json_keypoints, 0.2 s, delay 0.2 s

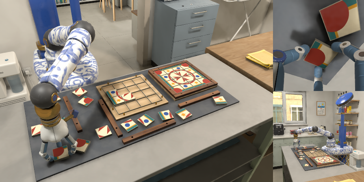R 616 -126 26, 0 -1 -100, 100 -8 0, 51, tips 0 -28 147, 32 18 147, -32 18 147. Base. Camera 1181 -119 680, -70 37 -61, 46 89 1
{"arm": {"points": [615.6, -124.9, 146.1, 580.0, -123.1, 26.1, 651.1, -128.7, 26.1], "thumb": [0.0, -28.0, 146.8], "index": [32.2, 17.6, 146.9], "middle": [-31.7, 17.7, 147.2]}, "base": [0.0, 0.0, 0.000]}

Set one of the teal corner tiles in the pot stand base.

{"arm": {"points": [615.7, -124.9, 157.2, 587.9, -123.7, 37.2, 643.3, -128.0, 37.2], "thumb": [0.0, -24.8, 144.7], "index": [21.7, 14.6, 144.5], "middle": [-19.4, 13.4, 144.0]}, "base": [-0.1, 0.1, 0.000]}
